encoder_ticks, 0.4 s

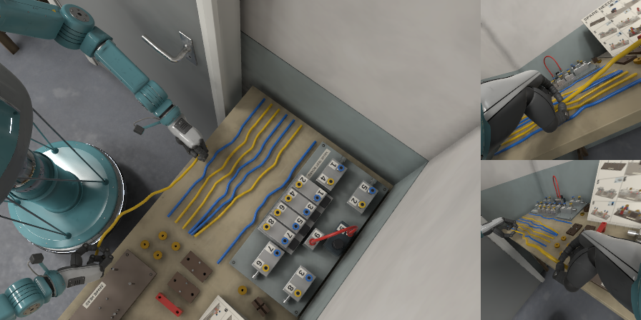R joints 32 71 -65 117 49 -15 82, 403 -196 110, -4 79 -62, 98 -10 -19, 0, tips 17 39 106, 19 55 108, 6 45 63. L joints 37 25 -50 73 36 -14 17, 605 99 54, 36 -38 -85, -82 31 -48, 0, tips 18 -38 106, 19 -55 108, 7 -45 62. Torso joints 361. Base. Camera 804 -236 1406, -6 25 -97, 98 19 -1
2411,2859,1314,3376,2608,1875,2984,0,17,39,106,19,55,108,6,45,63,2470,2334,1484,2879,2463,1889,2236,0,18,-38,106,19,-55,108,7,-45,62,361,0,0,2048

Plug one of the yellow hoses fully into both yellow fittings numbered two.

2729,2832,896,3305,2762,2136,2924,0,22,66,83,26,28,84,6,45,63,2455,2330,1494,2839,2481,2006,2238,0,23,-66,84,25,-28,85,7,-45,62,361,0,0,2048
